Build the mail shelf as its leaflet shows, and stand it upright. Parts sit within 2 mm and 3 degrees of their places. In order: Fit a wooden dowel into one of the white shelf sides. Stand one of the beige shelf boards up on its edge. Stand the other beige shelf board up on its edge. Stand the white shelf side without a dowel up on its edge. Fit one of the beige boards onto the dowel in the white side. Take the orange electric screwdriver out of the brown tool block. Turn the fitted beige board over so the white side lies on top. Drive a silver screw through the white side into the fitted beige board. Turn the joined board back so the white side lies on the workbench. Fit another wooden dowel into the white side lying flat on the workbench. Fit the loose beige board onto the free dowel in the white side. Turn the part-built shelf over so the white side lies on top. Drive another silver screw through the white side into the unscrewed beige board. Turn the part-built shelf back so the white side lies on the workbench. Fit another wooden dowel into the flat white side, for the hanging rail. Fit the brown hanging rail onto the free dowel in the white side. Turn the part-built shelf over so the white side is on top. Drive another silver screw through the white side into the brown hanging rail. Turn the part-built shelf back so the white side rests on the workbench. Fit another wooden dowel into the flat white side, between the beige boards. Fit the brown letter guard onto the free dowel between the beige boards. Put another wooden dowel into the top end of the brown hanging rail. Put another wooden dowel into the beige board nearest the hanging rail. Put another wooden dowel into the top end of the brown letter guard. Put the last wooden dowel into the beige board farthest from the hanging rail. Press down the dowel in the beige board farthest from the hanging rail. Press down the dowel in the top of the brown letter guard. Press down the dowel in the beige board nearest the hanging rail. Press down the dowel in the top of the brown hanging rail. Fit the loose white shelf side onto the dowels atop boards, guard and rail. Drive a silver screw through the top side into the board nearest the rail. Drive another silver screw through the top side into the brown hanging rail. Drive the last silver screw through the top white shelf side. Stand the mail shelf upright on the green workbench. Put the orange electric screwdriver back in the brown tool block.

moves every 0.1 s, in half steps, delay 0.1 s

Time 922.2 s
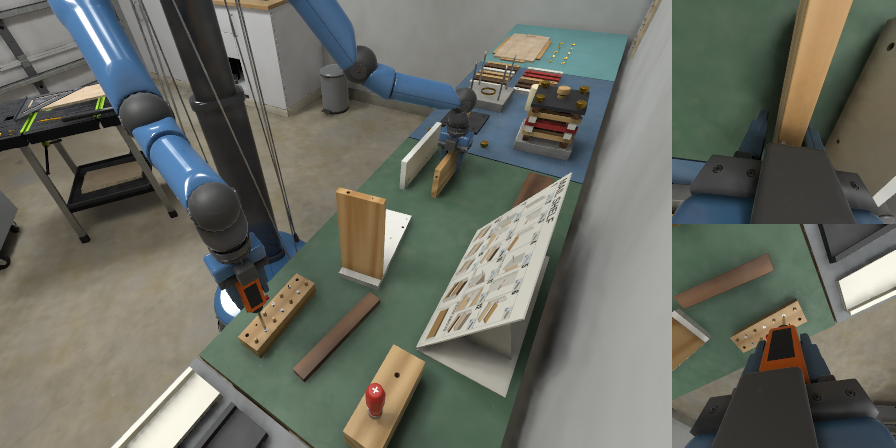C545 R450646349500600500420500440046e402581412 L587683494500600500418500557044e512595499

L500500500500500500460
L500500500501500498460
L500498500501500498461
hold
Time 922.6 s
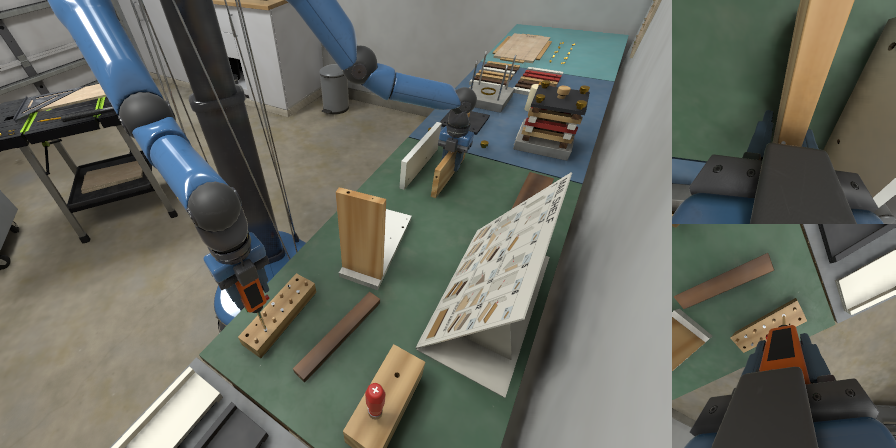C545 R450646349500600500420500440046e402581412 L587683494500600500418500557031e512595499

hold
hold
hold
hold
